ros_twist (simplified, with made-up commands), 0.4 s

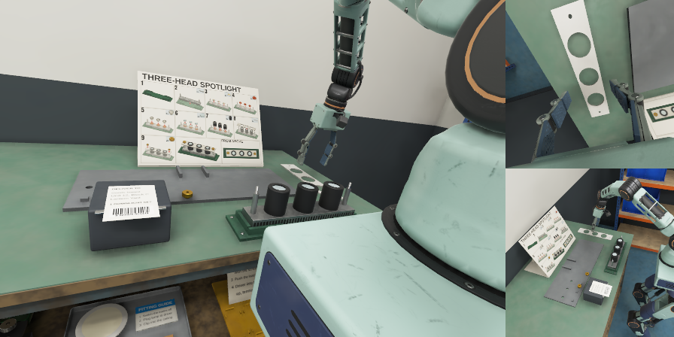R 587 -302 76, 19 -1 -98, 5 100 0, 84. Base. Camera -36 254 291, 83 -45 -33, -42 -90 15

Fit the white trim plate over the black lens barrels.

twist: {linear: {x: 0.000, y: 0.000, z: -0.064}, angular: {x: 0.01, y: -0.01, z: 0.00}}
gripper: {position: 0.084}
cmd_vel: {linear: {x: 0.000, y: 0.000}, angular: {z: 0.000}}
